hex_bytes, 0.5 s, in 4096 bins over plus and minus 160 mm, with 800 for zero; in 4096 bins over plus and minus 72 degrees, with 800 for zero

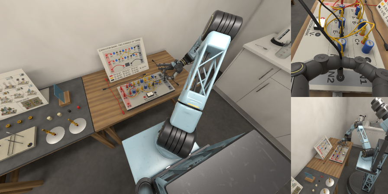R 169 700 692, -79 47 -39, -45 -2 89, 0, tips 0 -8 157, 30 126 155, 0 10 159, -30 127 155. Base. Camera 789, 0 83 56, 100 0 0

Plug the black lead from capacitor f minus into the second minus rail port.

76F80C888800800800FFF800800800800800800800800800800800800800800800
